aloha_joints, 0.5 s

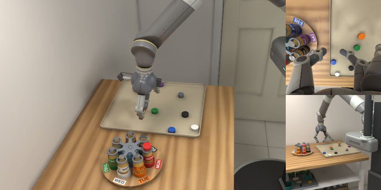R joints -18 47 -16 91 5 45 88, 686 62 112, 10 -1 -99, -27 -96 -2, 41, tips 0 -33 176, 30 124 157, 0 31 178, -30 125 157. Torso joints 882. Camera 649 1055 864, 3 -82 -57, -100 2 -8
[-0.311, 0.822, -0.282, 1.591, 0.095, 0.778, 1.540, 0.27, 0.000, -0.033, 0.176, 0.030, 0.124, 0.157, 0.000, 0.031, 0.178, -0.030, 0.125, 0.157, 0.882]

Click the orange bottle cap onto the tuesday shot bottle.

[-0.161, 0.904, -0.301, 1.576, 0.169, 0.704, 1.594, 0.27, 0.000, -0.034, 0.176, 0.030, 0.124, 0.157, 0.000, 0.031, 0.178, -0.030, 0.125, 0.157, 0.882]
